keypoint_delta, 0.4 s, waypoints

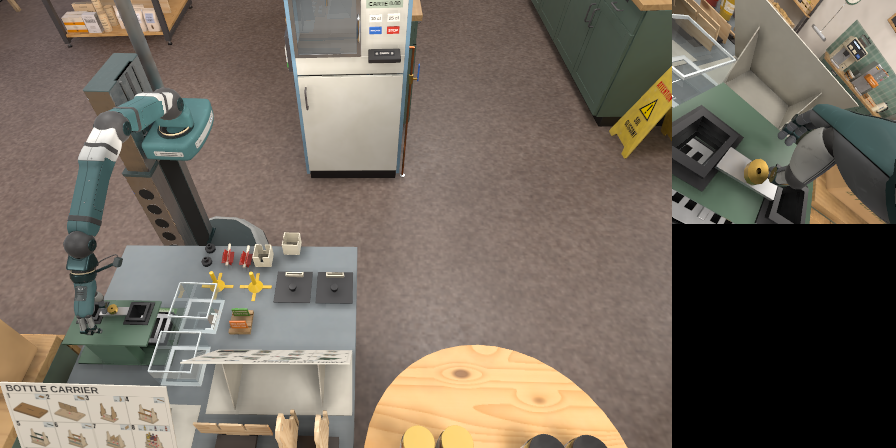R -736 1125 618, -2 100 1, -9 0 -100, 45, tips 12 20 123, 23 81 126, 6 80 125. Base. Camera 2067, -4 76 64, 100 5 0

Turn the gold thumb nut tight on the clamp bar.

R499501505500499507498499492t502492501i501501500m500501500 B500500500
